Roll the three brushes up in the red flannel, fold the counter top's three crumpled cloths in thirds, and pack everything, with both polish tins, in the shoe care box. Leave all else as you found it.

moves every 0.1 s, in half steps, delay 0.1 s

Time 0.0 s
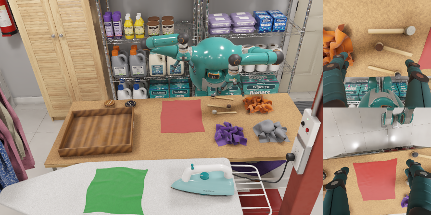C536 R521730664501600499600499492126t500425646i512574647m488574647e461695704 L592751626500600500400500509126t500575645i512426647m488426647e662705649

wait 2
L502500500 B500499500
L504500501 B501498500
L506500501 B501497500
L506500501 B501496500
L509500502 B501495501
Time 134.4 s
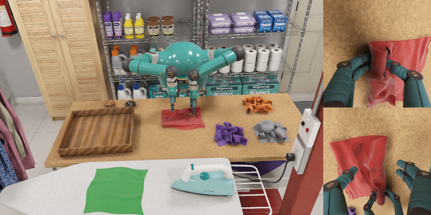C536 R500759613500600500505500600090t500445646i512552647m488552647e434705648 L531771615499599486495486401025t500525644i512482646m488484647e600692645

R500518498496500501500
R500522498496500501500i500496500
R500522498496500499500t500501500i500499500m500499500
R500524500496500499500t500505500i500496500m500496500
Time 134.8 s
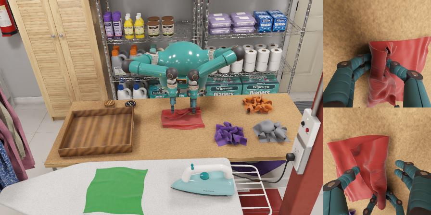C536 R500764613500600497505503600081t500451646i512549647m488548647e433706648 L531771615499599486495486401025t500525644i512482646m488484647e600692645

R500526498494500501500t500498500i500499500m500499500
R500526500t500503500i500495500m500495500
R502526500t500499500i500501500m500501500
R502530500i500501500
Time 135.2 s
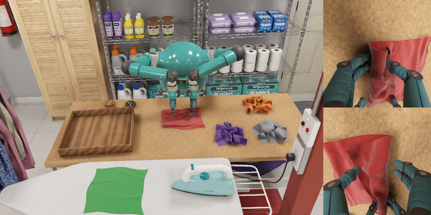C536 R501770613500600495505505600077t500452646i512546647m488546647e432709648 L531771615499599486495486401025t500525644i512482646m488484647e600692645

R500530498t500502500i500496500m500496500
R498518500t500504500
R500506502
R500500502t500504500i500495500m500495500
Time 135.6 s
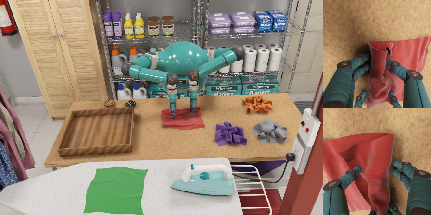C536 R500773613500600495505505600070t500455646i512543647m488542647e432711647 L531771615499599486495486401025t500525644i512482646m488484647e600692645

R500500502t500504500i500495500m500495500
R500500502t500504500i500495500m500495500
R500500502t500504500i500495500m500495500
R500500502t500505500i500495500m500495500
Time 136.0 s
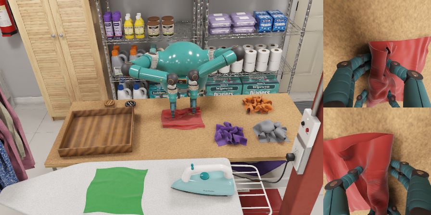C536 R500773614500600495505505600061t500459646i512538647m488537647e432711647 L531771615499599486495486401025t500525644i512482646m488484647e600692645

R501500504t500505500i500495500m500495500
Rt500505500i500495500m500495500
R500500502t500505500i500495500m500495500
R498500502t500505500i500495500m500495500
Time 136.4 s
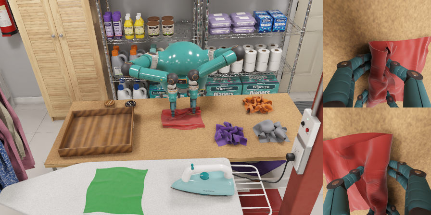C536 R501773614500600495505505600052t500463646i512533647m488532647e432711647 L531771615499599486495486401025t500525644i512482646m488484647e600692645

R499502504t500506500i500495500m500495500
R500502502i500494500m500495500
Rt500501500m500495500
Rt500501499i500494499m500495500
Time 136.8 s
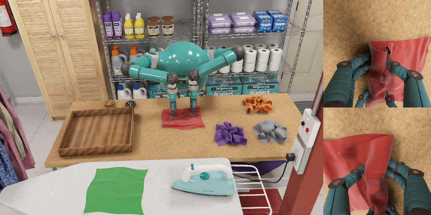C536 R500773615500600495505505600046t500464646i512530647m488526647e431711647 L531771615499599486495486401025t500525644i512482646m488483647e600692645

Ri500493499m500495500
Rm500495500
Rt500501500m500495500
Rt500501500i500494500m500495500
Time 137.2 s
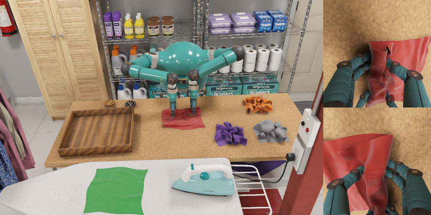C536 R500773615500600495505505600045t500463646i512528647m488521647e431711647 L531771615499599486495486401025t500525644i512482646m488483647e600692645

Rt500501500m500495500
Rt500501500i500494500m500494500
Rt500501499i500493499m500494499
Rt500501499i500493499m500493499
Rt500500499i500493499m500493499
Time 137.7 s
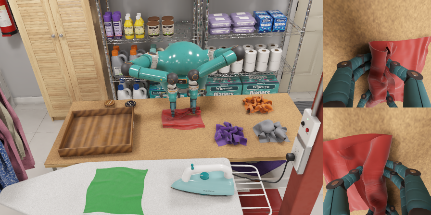C536 R500773615500600495505505600044t500460646i512524647m488518647e431711647 L531771615499599486495486401025t500525644i512482646m488483647e600692645

Ri500493499m500493499
Rt500501500i500493499m500493499
Rt500501500i500493499m500493499
Rt500501500m500492499
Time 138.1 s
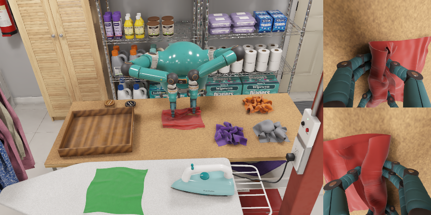C536 R500773615500600495505505600044t500456645i512520647m488514648e431711647 L531771614499599486495486401025t500525644i512482646m488484647e600692645

Rt500501500i500493499m500492499
Rt500501500i500493499m500497498
Rt500501500
Rt500501500i500493499m500498498
Ri500493499m500498499
